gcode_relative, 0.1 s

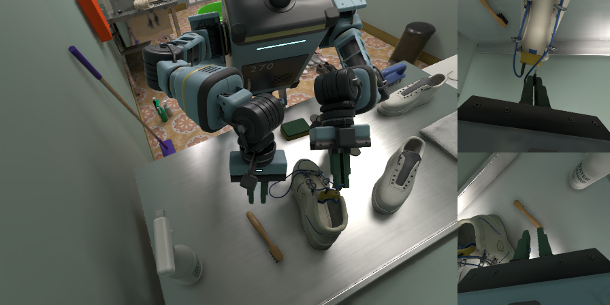R 665 -213 1076, 26 -6 -96, -19 -98 0, 16. L 686 -32 1110, 80 -14 -58, 18 98 1, 5. Base. Camera 886 -278 1560, -60 4 -80, 17 98 -8

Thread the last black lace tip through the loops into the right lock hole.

T2 G91 G1 X-0.2 Y-0.3 Z-1.8 A0.0 B-0.3 C0.0 S0.1
